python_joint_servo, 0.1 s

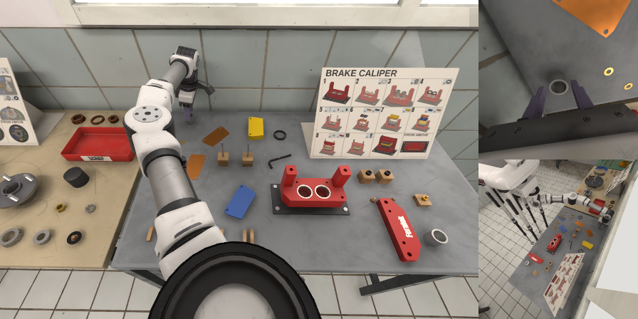R joints -32 91 99 42 92 86 83, 927 163 48, 1 16 -99, -100 8 0, 49. Torso joints 669. Base. Head -3 52. Camera 246 -5 604, 62 -3 -79, -5 -100 0
arm.servo_j([-0.550, 1.585, 1.730, 0.738, 1.600, 1.493, 1.453])
arm.gripper.move(0.049)
torso.move(0.669)
base.move(0.000, 0.000, 0.000)
head.move(-0.051, 0.906)

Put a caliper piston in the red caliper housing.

arm.servo_j([-0.548, 1.572, 1.736, 0.735, 1.607, 1.479, 1.445])
arm.gripper.move(0.028)
